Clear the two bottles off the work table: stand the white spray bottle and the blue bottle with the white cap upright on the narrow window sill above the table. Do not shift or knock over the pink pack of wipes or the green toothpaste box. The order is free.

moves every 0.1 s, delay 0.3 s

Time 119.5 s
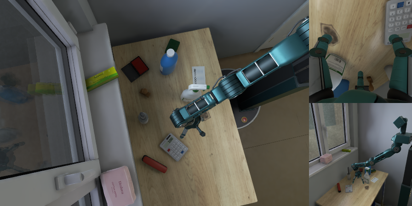C580 R542824285500600500401500485147t500416653i573542653m427542653e578744314

hold
R500501500500499501500t500506500i495497500m505497500
R500503499501498503500t500512500i490494500m510494500
R500506497502497506500t500511500i490494500m510494500
R500509496502495510500i498499500m502499500
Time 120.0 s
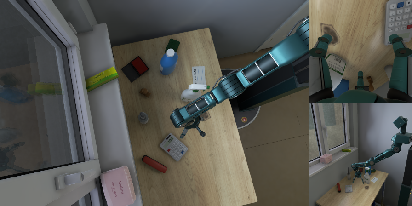C580 R541824285500600500401500485147t500416653i573542653m427542653e578744314

R500510495503493513500t500504501i492495502m508495502
R500510495504491516500t500496500i498499500m502499500
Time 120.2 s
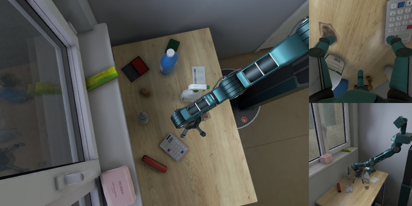C580 R541824285497600501401497483134t500424653i565538653m435538653e579745314

R501507496504490517500t500500499
R503506497504490517500t500501499
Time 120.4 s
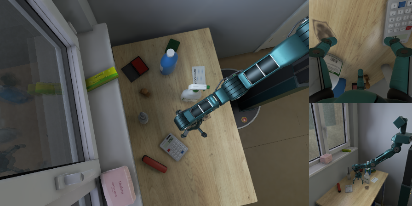C580 R541827284489599502403490479129t500428653i564537653m436537653e582748314

R504504498504490516500t500514501i486492501m514492501
R506502500505490516500t500502500i500500499m500500499
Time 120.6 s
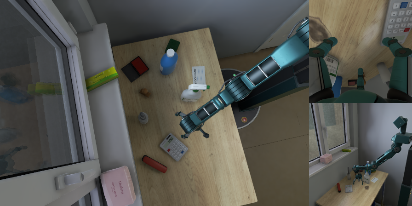C580 R541828283477597504406479472123t500427653i560534654m440534654e587753314

R509500502505490516500t500507501i492495501m508495501
R512500503505489516500t500495499i507504498m493504498
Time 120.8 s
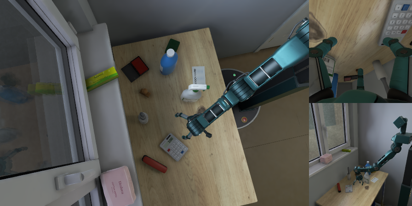C580 R541829283465594505412469464123t500429652i560535653m440535653e594758315

R516499506505489515500i505503499m495503499
R520498508505488515500
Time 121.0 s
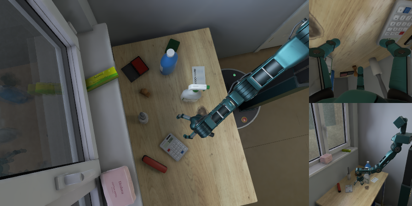C580 R542829283454589506419461457111t500434653i555532654m445532654e600762316

R526499511506488514500
R531499515507488513500
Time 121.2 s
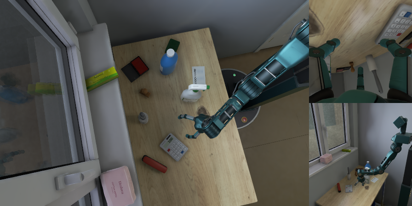C580 R544829283444583505427454449113t500433653i556532653m444532653e607767319

R534499518508487513500
R536499520509487512500
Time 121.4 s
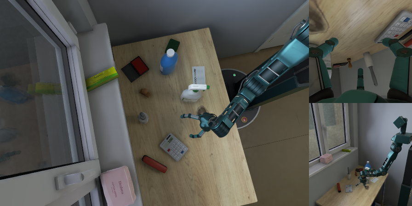C580 R549828285435576502438449441121t500431652i560534653m440534653e615771323

R536498523510487511500
R534498525510487511500
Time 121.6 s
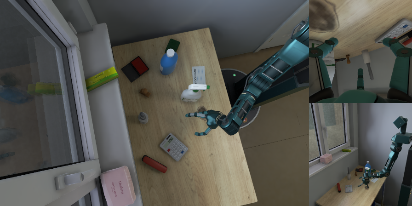C580 R555828289429570500448447433122t500430652i560535653m440535653e622774329

R529498526511488510500
R524499527511488510500
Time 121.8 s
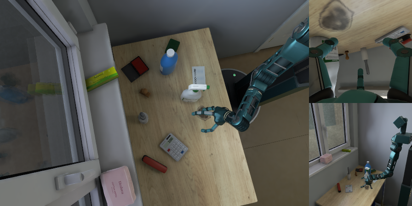C580 R563827293423564497460448425122t500430652i560535653m440535653e630777337

R518499528512489510500
R512498528513489510500
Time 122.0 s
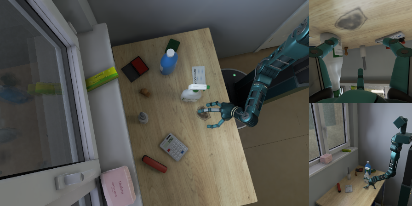C580 R570827298419558494471451418122t500430652i560535653m440535653e635778346

R507497527513490510500
R504497526514490510500
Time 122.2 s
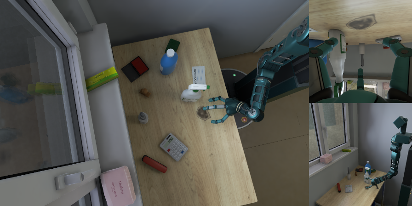C580 R575826304415552492482457412122t500430652i560535653m440535652e638778353

R500496525514491510500
R498495525515492510500
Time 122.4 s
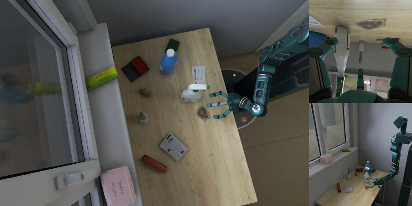C580 R577825309412547490492465407122t500430652i560535653m440535652e639777360

R497495522514493509500
R497494518513494508500
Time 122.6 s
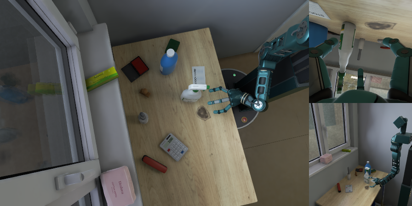C580 R577825315410542488501475403122t500430652i560535653m440535652e639776366

R497495513510495506500
R498496509507497504500
